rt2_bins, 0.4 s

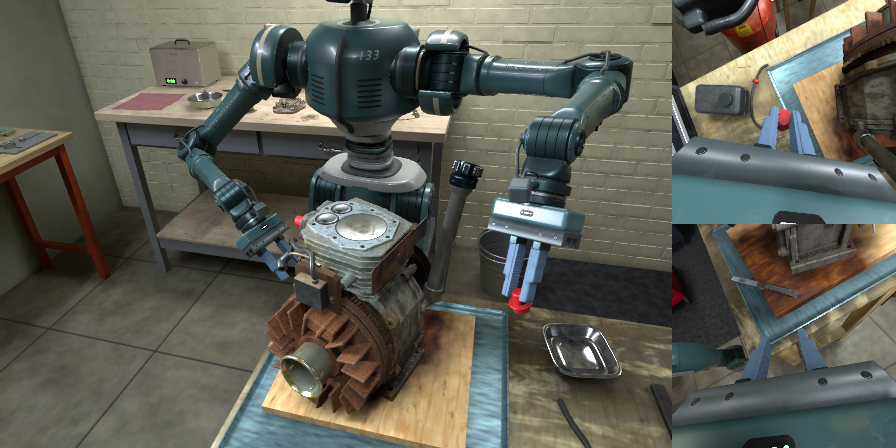R 401 -23 64, 13 72 -68, 98 -19 -1, 38. L 560 450 264, 48 -3 -88, -45 -87 -22, 16. Base. Camera 1128 456 697, -77 -38 -52, -42 91 -5

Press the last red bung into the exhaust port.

0 128 128 128 128 128 128 167 152 85 176 155 134 118 254 128 128 128
